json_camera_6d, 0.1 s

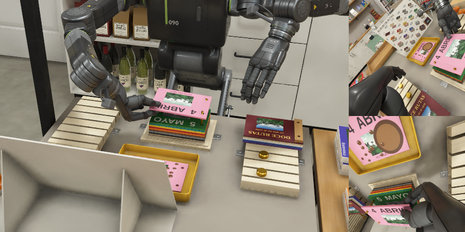R -51 -27 1223, 91 -7 40, -20 78 59, 0, tips 16 40 123, 25 52 126, 6 54 125, -10 43 56, -22 42 50. L 219 -73 1161, -2 84 54, 61 -42 68, 96, tips 15 17 121, 21 -110 122, 4 -110 123, -13 -111 119, -27 -107 101. Camera 1531, 2 -84 -54
{"right": {"position": [-0.051, -0.027, 1.223], "rotation": [0.359, 0.619, -0.699, -0.201, 0.782, 0.590], "gripper": 0.000, "thumb": [0.016, 0.040, 0.123], "index": [0.025, 0.052, 0.126], "middle": [0.006, 0.054, 0.125], "ring": [-0.010, 0.043, 0.056], "little": [-0.022, 0.042, 0.050]}, "left": {"position": [0.219, -0.073, 1.161], "rotation": [-0.795, -0.343, 0.501, 0.606, -0.415, 0.678], "gripper": 0.096, "thumb": [0.015, 0.017, 0.121], "index": [0.021, -0.110, 0.122], "middle": [0.004, -0.110, 0.123], "ring": [-0.013, -0.111, 0.119], "little": [-0.027, -0.107, 0.101]}}

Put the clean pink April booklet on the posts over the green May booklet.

{"right": {"position": [-0.050, -0.024, 1.226], "rotation": [0.348, 0.638, -0.687, -0.275, 0.770, 0.576], "gripper": 0.000, "thumb": [0.024, 0.079, 0.098], "index": [0.017, 0.028, 0.113], "middle": [0.004, 0.032, 0.110], "ring": [-0.010, 0.043, 0.056], "little": [-0.022, 0.042, 0.051]}, "left": {"position": [0.219, -0.073, 1.161], "rotation": [-0.795, -0.342, 0.501, 0.606, -0.415, 0.678], "gripper": 0.096, "thumb": [0.015, 0.017, 0.120], "index": [0.021, -0.110, 0.122], "middle": [0.004, -0.110, 0.123], "ring": [-0.013, -0.111, 0.119], "little": [-0.029, -0.109, 0.099]}}
